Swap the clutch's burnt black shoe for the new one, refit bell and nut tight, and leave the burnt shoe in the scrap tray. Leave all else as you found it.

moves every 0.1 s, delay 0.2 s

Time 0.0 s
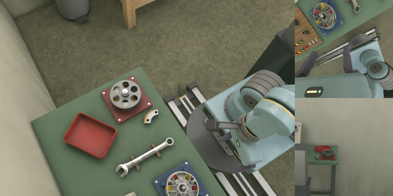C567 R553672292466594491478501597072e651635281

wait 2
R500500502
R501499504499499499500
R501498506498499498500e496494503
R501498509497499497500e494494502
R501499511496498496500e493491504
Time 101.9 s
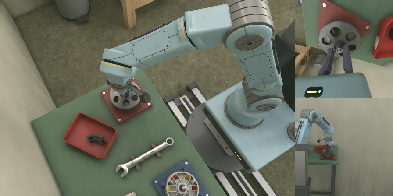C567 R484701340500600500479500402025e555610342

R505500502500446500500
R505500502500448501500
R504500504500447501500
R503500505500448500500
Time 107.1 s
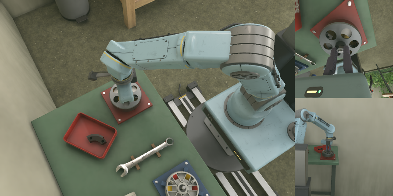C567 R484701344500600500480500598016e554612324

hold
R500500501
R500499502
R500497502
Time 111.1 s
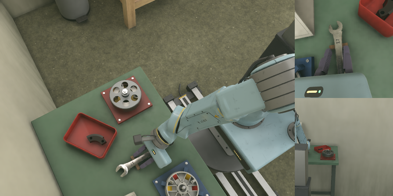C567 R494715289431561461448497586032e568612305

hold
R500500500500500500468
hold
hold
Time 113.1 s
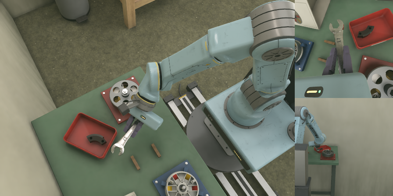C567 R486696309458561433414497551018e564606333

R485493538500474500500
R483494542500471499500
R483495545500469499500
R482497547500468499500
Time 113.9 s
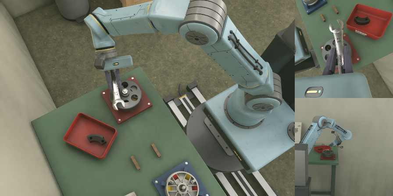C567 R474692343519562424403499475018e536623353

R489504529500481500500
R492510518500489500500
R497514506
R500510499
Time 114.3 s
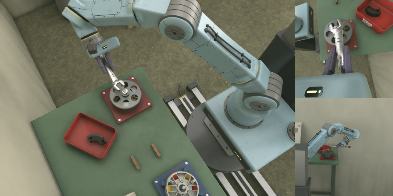C567 R469694358541562433415500447018e523640369

hold
hold
hold
R502501501
R503502502500502500500
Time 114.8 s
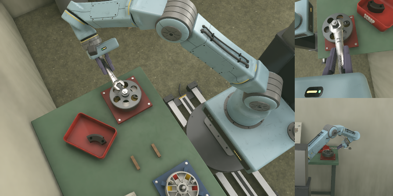C567 R469697358541562433415499447018e523641369

R502505501
R501508501
R500508500500500499500
R501506500
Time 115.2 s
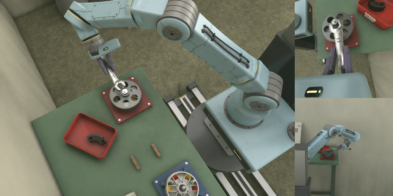C567 R470699358540562432414499448018e523641369

R501504499
R501502499
R502500498
R503499497
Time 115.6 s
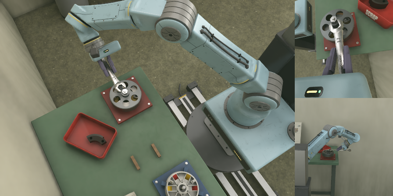C567 R470701358541561432414500448018e522641369

R504499496
R505500495
R505500495
R505499496
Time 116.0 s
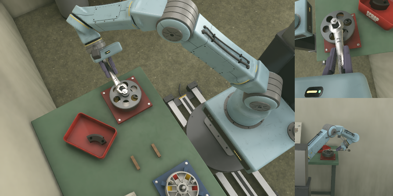C567 R472701356541561432414500448018e523640367

R504499496
R504500497
R502500498
hold
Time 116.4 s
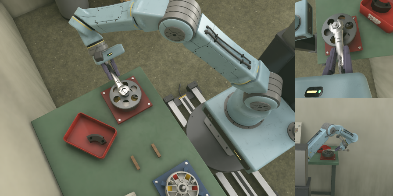C567 R474701354541561432414500448018e525637366

hold
R504500502500506500500
R507500504500512500500
R510499505500517500500
R513500506499521500500
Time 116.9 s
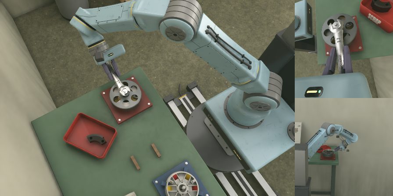C567 R474701355536562430411500454018e527635365

R516500506499524499500
R517500505500524498500
R518500503500525498500
R520500502499525499500
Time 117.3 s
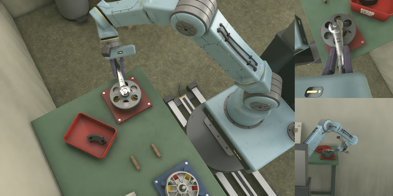C567 R479701357511562422401499485018e535625362

R520500500499525499500
R521500498499525498500
R520500496499524498500
R521500494498524499500
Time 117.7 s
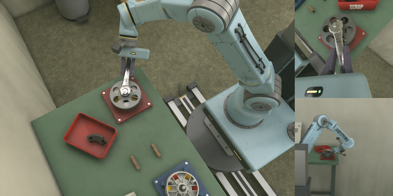C567 R485701359480562424403498524018e546616357

R521500491498525499500
R520500489498525498500
R519500487498524498500
R518500485498523499500
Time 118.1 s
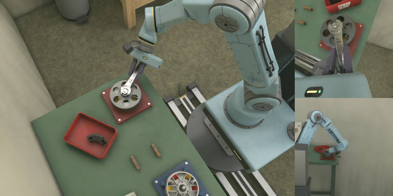C567 R491701357453562437419498558018e557609351

R516500484498522499500
R515500483497519498500
R512500485497512498500
hold
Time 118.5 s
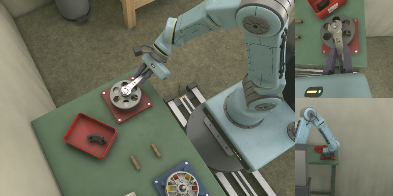C567 R495701355435562456442497582018e569604345

R507500490498501499500
hold
hold
R502500495498494499500
R498500500498489499500
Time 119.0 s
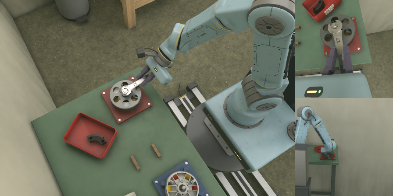C567 R496701354432562460448498586018e570603345

R498501501499492499500
R499501500
R501500500
R502500502
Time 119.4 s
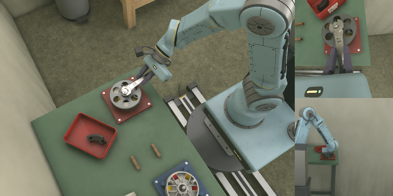C567 R496701354437562453440500580018e566605346

R504500504
R505500506
R506500507
R506500508
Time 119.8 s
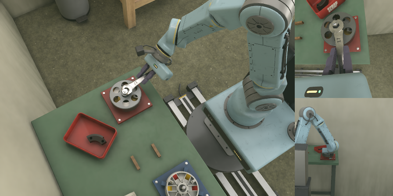C567 R497701356437562453440500580018e566605347

R504499505
hold
hold
R500500501
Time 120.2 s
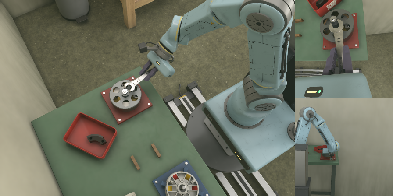C567 R498701358437562453440500580018e567605348

hold
R502496502
R503489501
R502477490500501500500
R499467476
R499470463500502501500
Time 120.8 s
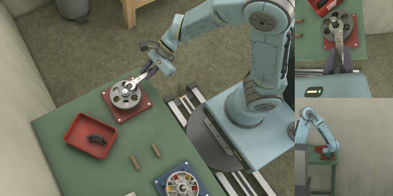C567 R499698358437562453440500580018e573602347

R498479456
R498488451500502500500
R498493449499503500500
R498498449499503500500
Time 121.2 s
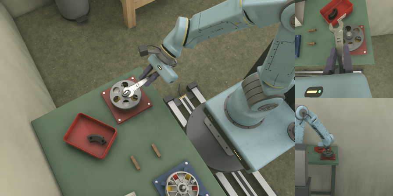C567 R498687342435561455442499582018e588599344

R498502450500502500500
R498507450500502500500
R498510453500502500500
R498514457500502500500
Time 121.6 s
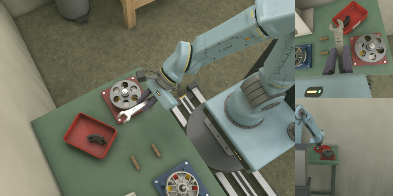C567 R497686319433561457446500584018e589599341

R499517460500502500500
R498522463500502500500e479507471
R498529463500502500500
R498538467
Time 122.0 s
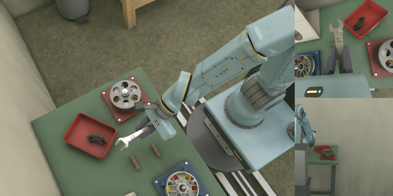C567 R496693301432561459449500586018e582601332

R499545479500501500500
R499539490
R500526496
R500512500
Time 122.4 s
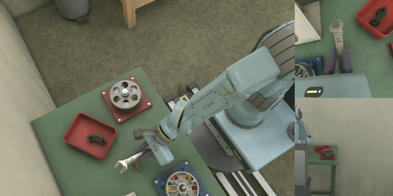C567 R495710289432562461450500587018e568608314

R500507501
R500505500
hold
hold
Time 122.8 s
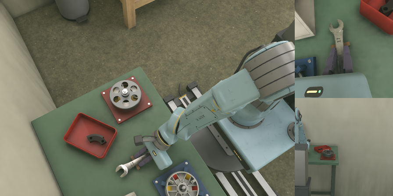C567 R495716289431561461450500587018e565611311

R501502500500500500514
hold
hold
hold
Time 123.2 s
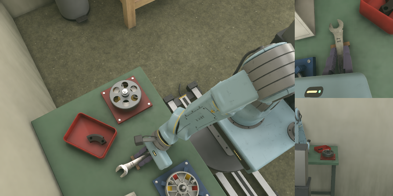C567 R495716289431561460450500587024e565611311

R499498500
R499496501
R499491502
R499485502
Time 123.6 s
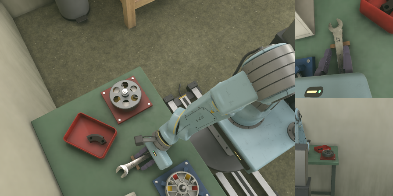C567 R495716289431561460450500587032e565610311

R500477500500499500500
R501468499500497500500
R501464499500493500500
R501466499500489500500
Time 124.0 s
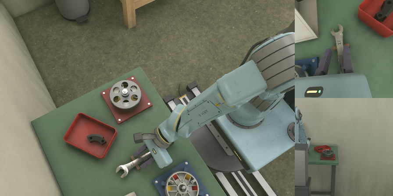C567 R494710289431561460450500586032e569607316

R501469498500487500500
R501473498500487500500
R501479499500489500500
R501490500500494500500
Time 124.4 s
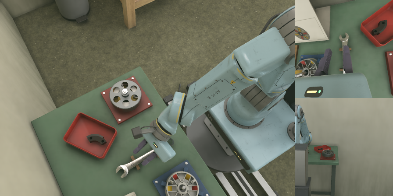C567 R495695288438561450438500578032e578602329

hold
R500500499500499500500
hold
hold
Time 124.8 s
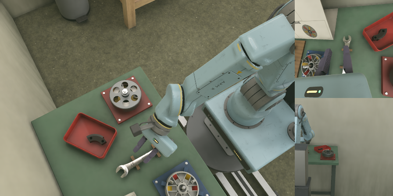C567 R495689288443561444430500571032e581601333

hold
hold
hold
hold
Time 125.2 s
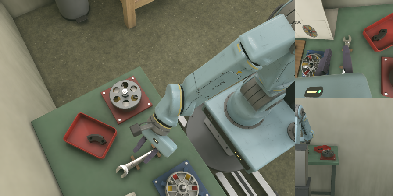C567 R495689288443561444430500571032e581601333

hold
hold
hold
hold
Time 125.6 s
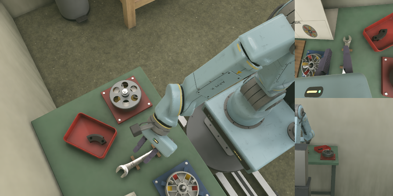C567 R495689288443561444430500571032e581601333

done
